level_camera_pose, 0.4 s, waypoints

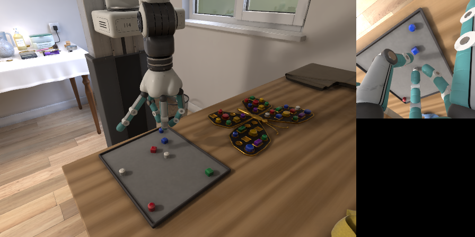R -46 304 494, 0 100 0, 69 0 -72, 24, tips 0 -20 147, 105 -34 136, 12 16 147, -12 16 147, -112 -36 130. Camera 385, -1 52 86, 100 2 0
R489576374500600500569500428024t500500500i500500500m500500500r500500500l500500500

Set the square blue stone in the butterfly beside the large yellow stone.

R489591374500600500567500426025t500499500i504499496l498499498
